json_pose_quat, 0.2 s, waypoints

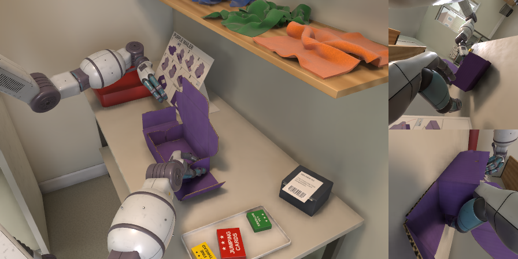R 648 25 30, 84 1 -54, 0 100 2, 0, tips 22 48 153, 35 65 154, 7 65 153. L 657 400 127, 35 -54 -76, 26 84 -48, 56, tips 21 -20 153, 29 -96 154, 6 -96 155. Base. Camera 264 -706 779, 36 73 -58, 89 -45 -1
{"right": {"position": [0.648, 0.025, 0.030], "rotation": [0.481, 0.003, 0.877, 0.009], "gripper": 0.000, "thumb": [0.022, 0.048, 0.153], "index": [0.035, 0.065, 0.154], "middle": [0.007, 0.065, 0.153]}, "left": {"position": [0.657, 0.400, 0.127], "rotation": [0.209, 0.078, 0.936, -0.273], "gripper": 0.056, "thumb": [0.021, -0.020, 0.153], "index": [0.029, -0.096, 0.154], "middle": [0.006, -0.096, 0.155]}, "base": [0.000, 0.000, 0.000]}

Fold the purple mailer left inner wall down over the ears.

{"right": {"position": [0.647, 0.022, 0.016], "rotation": [0.483, -0.003, 0.876, 0.004], "thumb": [0.025, 0.078, 0.140], "index": [0.029, 0.047, 0.145], "middle": [0.007, 0.058, 0.149]}, "left": {"position": [0.658, 0.396, 0.112], "rotation": [0.208, 0.077, 0.938, -0.266], "gripper": 0.057}}
